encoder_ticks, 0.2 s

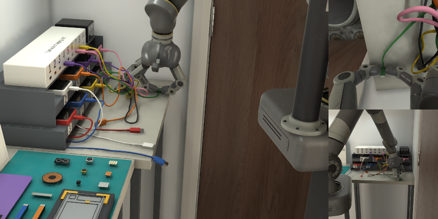R joints -39 32 7 108 -34 40 -14, 489 360 856, 22 -2 -98, 37 93 6, 9, tips 0 -18 158, 30 118 162, 0 15 159, -30 119 162. Torso joints 708. Base. Camera -944 607 1415, 90 -17 -39, -17 -99 4
1600,2412,2123,3281,1658,2499,1887,9,0,-18,158,30,118,162,0,15,159,-30,119,162,708,0,0,2048

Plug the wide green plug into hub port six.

1600,2409,2124,3280,1658,2504,1884,0,0,-16,157,30,118,162,0,11,157,-30,117,164,708,0,0,2048
